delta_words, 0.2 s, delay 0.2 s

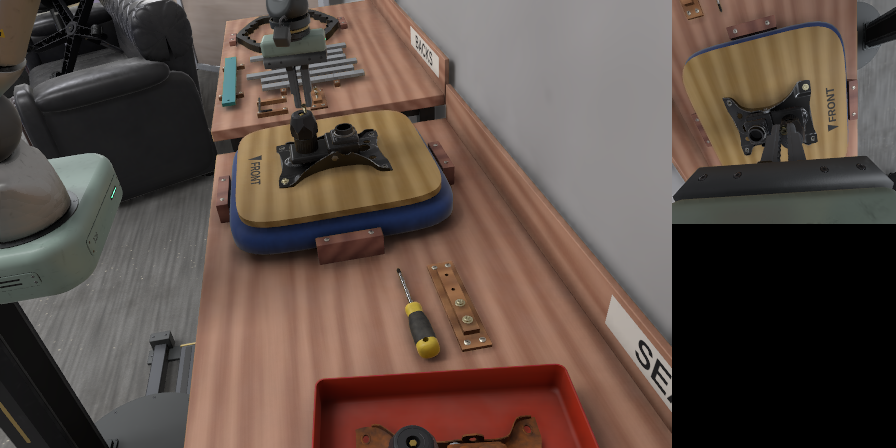R -107 393 958, 1 100 0, -100 1 -1, 8. Base. Camera 624, -7 58 81, 99 11 0

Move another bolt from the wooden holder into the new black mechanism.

R left 54 up 8 away 75 cw 1 close 8 B500500500
